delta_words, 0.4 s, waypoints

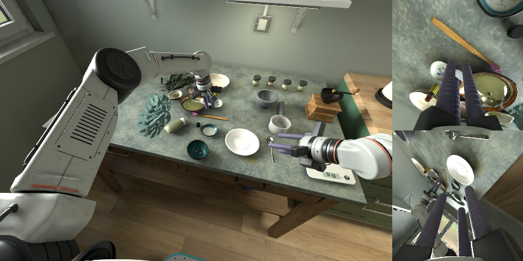R 277 486 360, -42 66 62, 52 74 -43, 45. L 68 603 690, 23 97 7, -79 23 -56, 18. Camera 651, 0 76 65, 100 0 0

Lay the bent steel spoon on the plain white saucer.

R left 96 down 62 near 35 tipnear 3 ccw 15 tipright 17 L left 1 close 4
